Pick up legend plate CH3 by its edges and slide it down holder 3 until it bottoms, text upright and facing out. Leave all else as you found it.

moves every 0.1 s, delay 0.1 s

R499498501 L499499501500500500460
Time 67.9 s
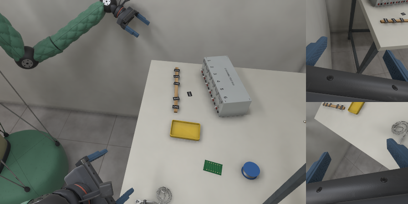C548 R477638319543558569559540430110e333639267 L488653517581545463457503410110e337677491

L501499497500501500460
L505498490501503501460
L512497478503506503463
L521496464505509504500
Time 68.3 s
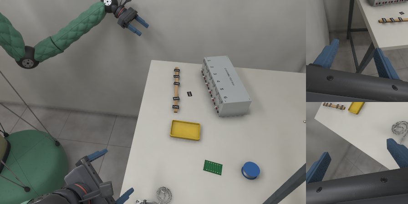C548 R477637319543558569559540430110e333639267 L490653514580546461454504411058e338676491

L526496454506512505500
L528496450506514505500
L527496450506515505500
L527497449506515505500
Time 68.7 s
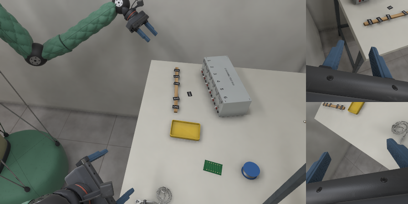C548 R478638319543558569559540430110e333639267 L501652494568555452439507421050e350672491

L528498448505515505500
L528499449505515505500
L527500450504515505500e543476497
L527501450504515504500
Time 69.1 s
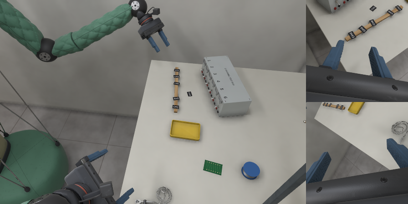C548 R478638319543558569559540430110e333639267 L514652472552564444423508437050e366665490

L528502450504515504500
L527503451503515504500
L527505451502516504500
L527508449502516503500
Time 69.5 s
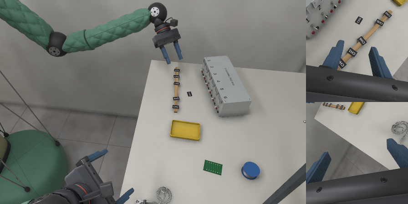C548 R478638319543558569559540430110e333639267 L526655450534570437410505457050e383654487

L525510454502515503500
L522510459501513503500
L517509468501511502500
L513508475501508501500
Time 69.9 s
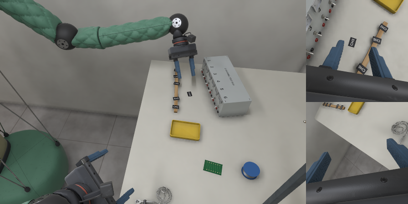C548 R478638318543558569559540430110e333639267 L537660431517573433403501477050e400638480

L509506482500506501500
L505503490500504501500
L502501495
hold
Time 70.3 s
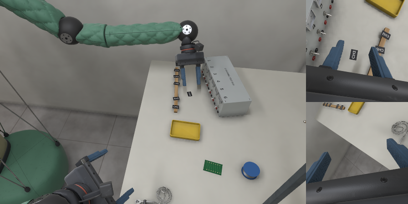C548 R478638318543558569559540430110e332639266 L541663424510573433401500485050e408628476

hold
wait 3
L498498502
L497497502
hold
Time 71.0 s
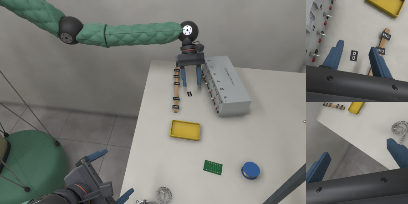C548 R478638318543558569559540430110e332639266 L541663424510573433401500485050e409628475

hold
hold
L499501501500500499483
L499506501
L499513500
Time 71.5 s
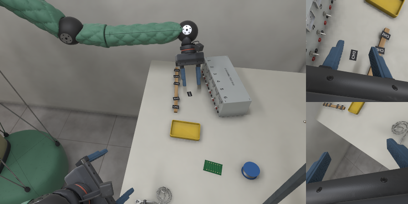C548 R478637319543558569559540430110e332639266 L541663424510573433401500485050e408628475

L499517500
L498518500
L498515501500501500500
L498511501
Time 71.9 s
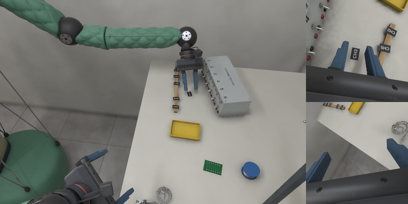C548 R478638319543558569559540430110e332639267 L541670424510573433401500485033e408629475

L499507501
L498506501
L499502501
hold
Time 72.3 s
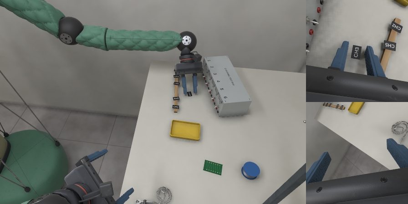C548 R478638319543558569559540430110e332639266 L541675424510573433401500486033e409628475

hold
hold
L498498501500500500494
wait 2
L498498500499500500494
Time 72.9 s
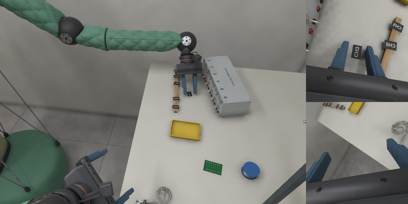C548 R478638319543558569559540430110e332639266 L541675424510573433401500486027e409628475

hold
L498498501500500500494
L499498501
L499498501500500500494
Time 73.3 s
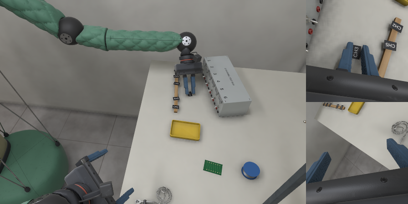C548 R478638319543558569559540430110e332639266 L541675424510573432401500486017e409628475

hold
hold
L496494501500498499500
L491485501500495499500
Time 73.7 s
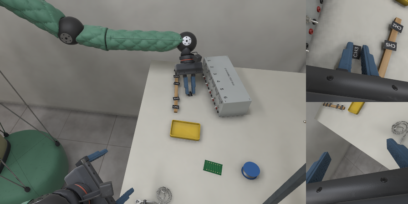C548 R478638319543558569559540430110e332639267 L541675424510573432401500486012e409628475

L484481501500489500497
L482484501500487500500e478525500
L488493501500492500497
hold
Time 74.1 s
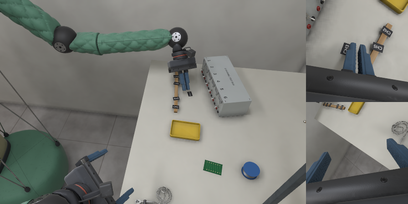C548 R477637318543558569559540430110e332639266 L535669424520574435404501472000e399639475

hold
hold
L499497501499500500500
L498497501
